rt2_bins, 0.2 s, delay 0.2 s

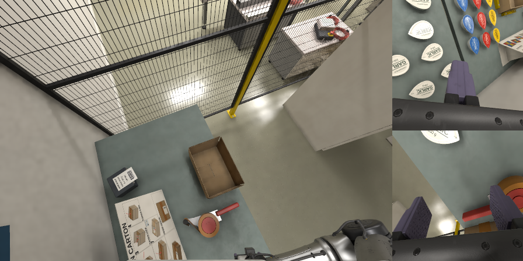R -30 -210 1062, -10 -10 -99, -7 99 -9, 85. L -361 -81 1192, -45 -58 -68, -88 14 46, 0. Base. Head 0 69. Camera 216 0 1860, 36 0 -93, 0 -100 0

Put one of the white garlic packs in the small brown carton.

0 128 129 128 128 128 128 25 128 128 128 128 128 128 254 116 123 138 128 128
